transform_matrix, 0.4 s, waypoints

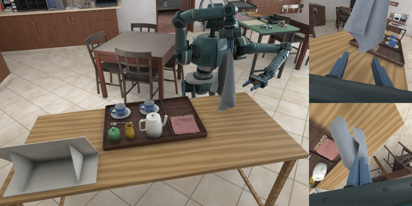R 464 -61 451, 31 3 -95, 49 85 19, 2. L 396 137 174, 42 -90 -14, -90 -43 0, 50. Base. Camera 1495 -584 863, -83 8 -56, 12 99 -4
right matrix: -0.816 0.489 0.309 0.464 0.523 0.852 0.029 -0.061 -0.249 0.185 -0.951 0.451; gripper: 0.002
left matrix: 0.062 -0.904 0.422 0.396 -0.130 -0.426 -0.895 0.137 0.989 0.001 -0.145 0.174; gripper: 0.050
base: 0.000 0.000 0.000

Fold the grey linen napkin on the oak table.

right matrix: -0.815 0.490 0.309 0.464 0.523 0.852 0.029 -0.062 -0.249 0.186 -0.951 0.451; gripper: 0.003
